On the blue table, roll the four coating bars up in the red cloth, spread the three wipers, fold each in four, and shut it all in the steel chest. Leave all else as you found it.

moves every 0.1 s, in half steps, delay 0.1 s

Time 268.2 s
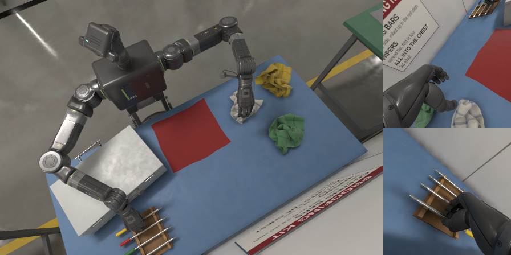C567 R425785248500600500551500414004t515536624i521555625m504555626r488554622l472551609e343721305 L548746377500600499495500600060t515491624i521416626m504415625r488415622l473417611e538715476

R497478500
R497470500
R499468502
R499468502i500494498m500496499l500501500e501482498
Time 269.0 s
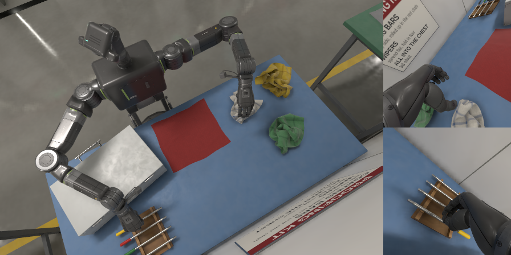C567 R425777248500600500551500414000t515540624i521553625m504551625r487551622l472553609e343717305 L548746377500600500495500600060t515491624i521416626m504415625r488415622l473417611e538714476

Rt500503501
Rt501506498i500495498m500498499
R499500502t501504498i500498499m500500499r500501500l500501500
R499504502t500495499i500508501m500508500r500508500l499507500
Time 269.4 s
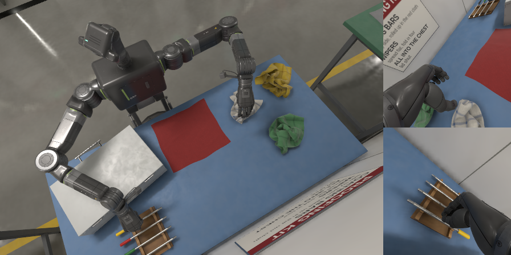C567 R425777248500600500551500414000t515542624i521552626m504550625r487551622l472553609e343717305 L548746377500600500495500600060t515491624i521416626m504415625r488415622l473417611e538714476

R497506500t500486500i500514500m500513501r500512500l499514500
R497506500t500483500i500515500m500516500r500516500l500515500
R497506500i500511499m500512500
R497506500t500494500l501506500
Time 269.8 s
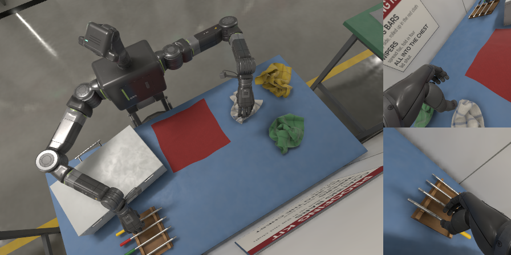C567 R425779248500600500551500414026t515526624i521567626m504567625r487568622l472569609e343718305 L548746377500600500495500600060t515491624i521416626m504415625r488415622l473417611e538714476

R497506500
R497506500
R497506500
R497506500
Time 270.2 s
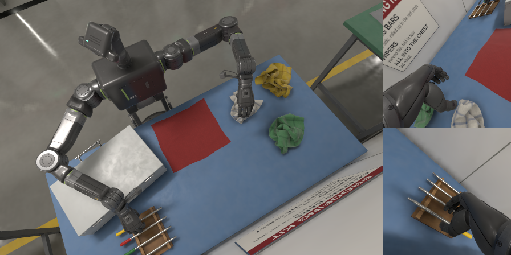C567 R425780248500600500551500414030t515524624i521569625m504570625r487569622l472572610e343719305 L548746377500600500495500600060t515491624i521416626m504415625r488415622l473417611e538714476

R497510500
R497520500
R499528502
R500530500
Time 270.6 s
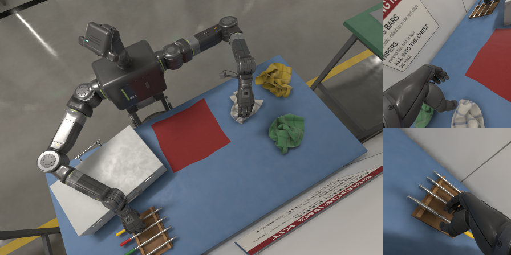C567 R425784248500600500551500414030t515524624i521569625m504570625r487569622l472572610e343720305 L548746377500600500495500600060t515491624i521416626m504415625r488415622l473417611e538714476

R500524500
hold
hold
hold
